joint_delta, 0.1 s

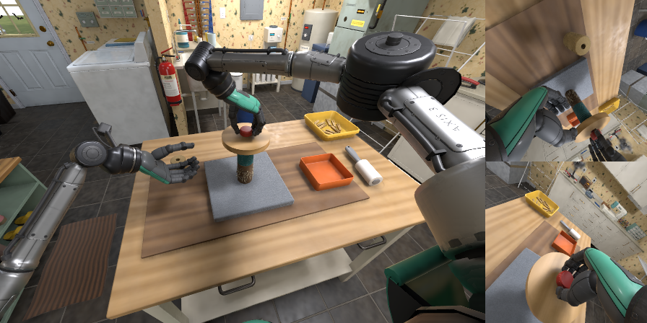R joints 105 22 -105 70 80 -114 137, 552 -195 252, 0 -1 -100, -9 -100 1, 33, tips 15 23 124, 21 71 126, 3 71 126, -12 69 122, -28 70 109. L joints 36 24 -30 99 72 -71 135, 521 -23 222, 20 -98 3, -12 0 99, 42, tips 15 -18 124, 21 -75 125, 4 -76 126, -12 -76 122, -27 -78 109. Torso joints 351. Base. Head -19 40. Camera 97 -27 555, 70 -25 -67, -32 -95 1

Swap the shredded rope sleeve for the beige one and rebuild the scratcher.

R534563483630452579369485t500505499i500494499m501497499r500495500l500495500 L502501501503500498503499t500500500i500501500m500500500r500500500l500499500 T498 B500500500 E500500
